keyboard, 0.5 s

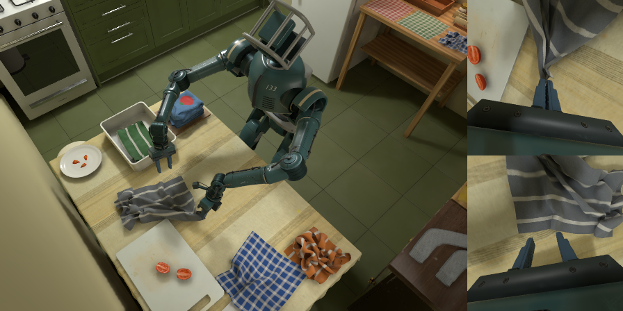R -309 1323 862, 1 95 -33, -81 -19 -55, 44. L -121 1358 645, -35 91 -23, 52 39 76, 3. Base. Camera 2180, 1 82 58, 100 -1 0

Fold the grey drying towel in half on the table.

R> d15 f6 s4 l5 L> d9 r4 s13 e2
